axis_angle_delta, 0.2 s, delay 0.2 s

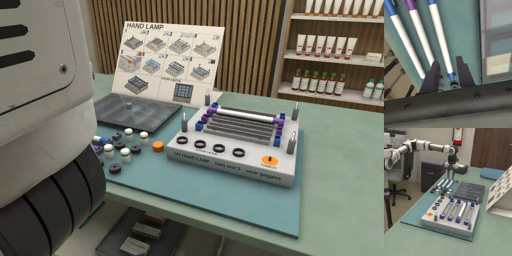R 631 329 97, 0 -1 -100, 100 -1 0, 30. Base. Camera 145 -184 394, 82 32 -48, 36 -93 1

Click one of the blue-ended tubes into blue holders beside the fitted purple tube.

position: -0.8 1.7 -3.5; rotation: 0.92 0.40 0.04 0.2
base: 0.0 0.0 0.0
